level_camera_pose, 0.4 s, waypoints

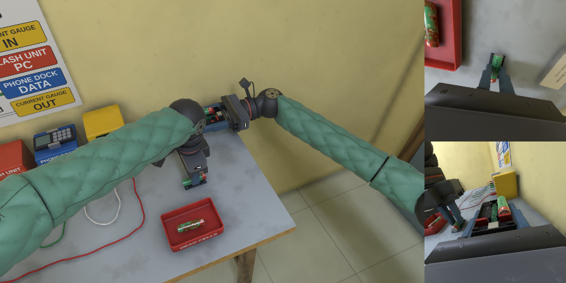R -52 662 661, -95 0 -31, -31 1 95, 58. L -76 702 499, 0 100 0, -38 0 92, 17. Camera 728, -3 75 66, 100 4 0
R487665415405500469469501595058 L481676375500600500462500592017

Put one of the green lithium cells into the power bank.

R487665415405500469469500595048 L481670376500600500462500592011
